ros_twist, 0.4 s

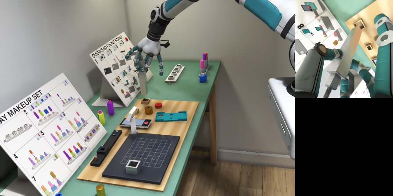R 639 -516 190, 43 -7 -90, 16 99 0, 21, tips 0 -18 144, 89 -29 145, 9 17 144, -8 17 144, -89 -29 145. Base. Camera 343 847 670, 19 -89 -42, -98 -16 -10

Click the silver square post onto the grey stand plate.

twist: {linear: {x: -0.002, y: 0.010, z: 0.001}, angular: {x: 0.00, y: 0.00, z: 0.00}}
gripper: {position: 0.018}
thumb: {thumb_x: 0.000, thumb_y: 0.000, thumb_z: 0.000}
index: {index_x: 0.000, index_y: 0.000, index_z: 0.000}
middle: {middle_x: 0.004, middle_y: -0.001, middle_z: 0.000}
ring: {ring_x: -0.008, ring_y: -0.001, ring_z: 0.002}
little: {little_x: 0.000, little_y: 0.000, little_z: 0.000}
cmd_vel: {linear: {x: 0.000, y: 0.000}, angular: {z: 0.000}}
